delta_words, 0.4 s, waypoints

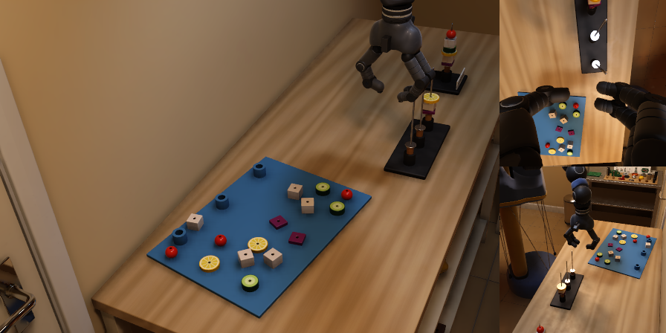R 258 693 1208, 0 100 1, 80 0 -60, 40, tips 0 -32 159, 15 31 160, -15 31 160. Base. Camera 897, -5 58 81, 100 8 0

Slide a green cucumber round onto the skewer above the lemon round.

R left 98 down 79 near 110 cw 7t500500500i500500500m500500500 B500500500
